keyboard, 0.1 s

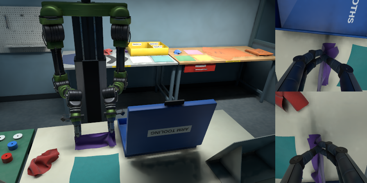R -333 786 990, 0 100 0, -23 0 97, 0, tips 0 -8 145, 12 2 147, -12 3 146. L -138 786 1037, 0 100 0, 22 0 -97, 0, tips 0 8 145, 12 -5 146, -12 -2 147. Base. Camera 864, 1 44 90, 100 -3 0

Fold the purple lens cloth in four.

R> a2 f5 w7 L> a2 f5 w7
